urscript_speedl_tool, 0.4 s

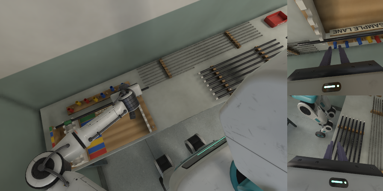R 555 654 389, -49 81 -32, -55 0 84, 17. L -161 703 337, -26 77 59, -91 0 -41, 28. Base. Camera 775, -7 92 38, 100 8 0

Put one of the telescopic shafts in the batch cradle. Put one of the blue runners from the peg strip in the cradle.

speedl(in_tool([-0.091, -0.016, 0.047, -0.25, 0.55, 0.26]), a=5) # right
rq_move(221) # right
speedl(in_tool([0.000, 0.000, 0.000, 0.00, 0.00, 0.00]), a=5) # left
rq_move(198) # left
set_base([0.000, 0.000, 0.000])
